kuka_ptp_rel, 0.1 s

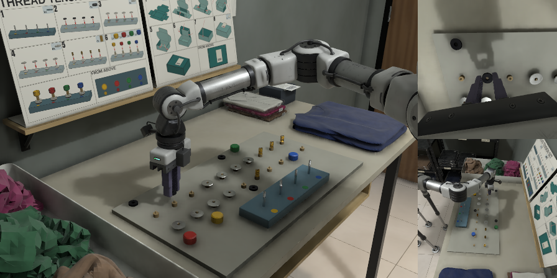R joints 16 94 -102 91 -87 78 -127, 727 266 54, 1 1 -100, 37 -93 0, 23. Torso joints 648. Base. Camera -42 793 597, 70 -59 -40, -64 -77 0

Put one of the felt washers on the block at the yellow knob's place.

PTP_REL {A1 2.99, A2 1.03, A3 0.61, A4 5.02, A5 0.13, A6 -0.09, A7 1.22}
GRIP(19.1)
